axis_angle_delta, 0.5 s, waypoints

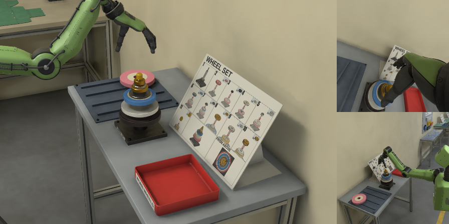R 636 -454 299, 0 -2 -100, 76 -64 1, 96, tips 15 -12 123, 21 106 124, 4 106 125, -13 107 122. Base. Camera -338 -1612 930, 61 62 -50, 72 -69 2

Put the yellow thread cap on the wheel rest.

position: -0.8 -3.1 0.2; rotation: 0.25 0.02 -0.97 4.3
base: 0.0 0.0 0.0
